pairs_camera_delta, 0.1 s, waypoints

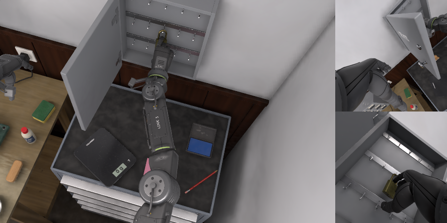R -28 -215 1135, 1 -46 89, 25 -86 -45, 32, tips 13 13 104, 13 79 105, 5 37 62, -8 34 55, -18 33 50. L -389 -79 869, -9 44 89, -26 86 -45, 81, tips 13 10 103, 18 -89 104, 3 -89 105, -11 -90 102, -24 -88 86. Camera 1351, 9 -44 -89

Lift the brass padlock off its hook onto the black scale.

R: position x=-1 y=+1 z=+2 rotation rx=+0.1 ry=+0.0 rz=+0.3 grip=-29 thumb thumb_x=+1 thumb_y=+25 thumb_z=-6 index index_x=+1 index_y=-24 index_z=-2 middle middle_x=+0 middle_y=+0 middle_z=-2 ring ring_x=+0 ring_y=+0 ring_z=-2 little little_x=+0 little_y=+0 little_z=-2 | L: position x=+0 y=+1 z=+0 rotation rx=+0.1 ry=+0.0 rz=+0.0
